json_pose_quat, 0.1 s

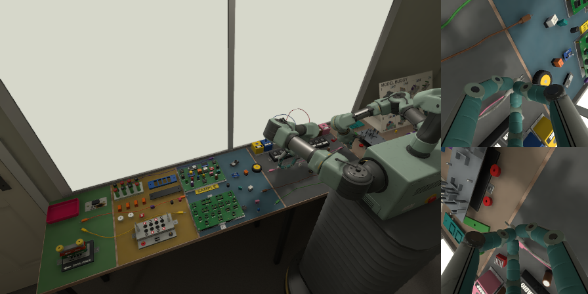R 469 -260 75, 0 -56 -83, 3 83 -56, 3, tips 0 -6 143, 11 4 145, -11 4 145. L 469 193 77, 0 56 -83, -3 83 56, 3, tips 0 6 143, 11 -4 145, -10 -3 145. Base. Camera -338 821 1099, 70 -25 -67, -35 -94 -2
{"right": {"position": [0.469, -0.260, 0.075], "rotation": [0.005, 0.012, 0.956, -0.292], "gripper": 0.003, "thumb": [0.000, -0.006, 0.143], "index": [0.011, 0.004, 0.145], "middle": [-0.011, 0.004, 0.145]}, "left": {"position": [0.469, 0.193, 0.077], "rotation": [0.005, -0.016, 0.956, 0.292], "gripper": 0.003, "thumb": [0.000, 0.006, 0.143], "index": [0.011, -0.004, 0.145], "middle": [-0.010, -0.003, 0.145]}, "base": [0.000, 0.000, 0.000]}

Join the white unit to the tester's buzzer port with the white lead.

{"right": {"position": [0.480, -0.242, 0.120], "rotation": [0.019, 0.045, 0.971, -0.234], "gripper": 0.000, "thumb": [0.000, -0.003, 0.141], "index": [-0.008, -0.001, 0.135], "middle": [0.008, -0.001, 0.135]}, "left": {"position": [0.476, 0.192, 0.123], "rotation": [0.023, -0.061, 0.972, 0.226], "gripper": 0.000, "thumb": [0.000, 0.004, 0.142], "index": [-0.009, -0.001, 0.134], "middle": [0.010, 0.001, 0.134]}}
